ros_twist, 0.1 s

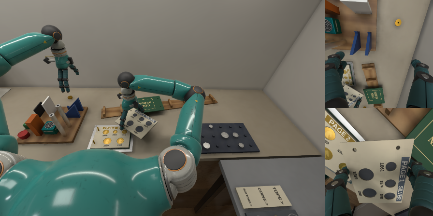R 441 -64 72, -1 -3 -100, 78 -63 1, 126, tips 0 -76 145, 12 68 147, -12 68 147. L 608 261 189, 0 0 -100, 100 0 0, 126, tips 0 83 140, 12 -82 142, -12 -82 142. Base. Camera -91 -154 651, 72 -9 -68, -6 -100 6

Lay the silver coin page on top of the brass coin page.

right_twist: {linear: {x: -0.112, y: 0.174, z: -0.008}, angular: {x: -0.02, y: 0.03, z: 1.15}}
right_gripper: {position: 0.112}
right_thumb: {thumb_x: 0.000, thumb_y: 0.000, thumb_z: 0.000}
right_index: {index_x: 0.000, index_y: 0.000, index_z: 0.000}
right_middle: {middle_x: 0.000, middle_y: 0.000, middle_z: 0.000}
left_twist: {linear: {x: 0.000, y: 0.000, z: 0.000}, angular: {x: 0.00, y: 0.00, z: 0.00}}
left_gripper: {position: 0.126}
left_thumb: {thumb_x: 0.000, thumb_y: 0.000, thumb_z: 0.000}
left_index: {index_x: 0.000, index_y: 0.000, index_z: 0.000}
left_middle: {middle_x: 0.000, middle_y: 0.000, middle_z: 0.000}
cmd_vel: {linear: {x: 0.000, y: 0.000}, angular: {z: 0.00}}
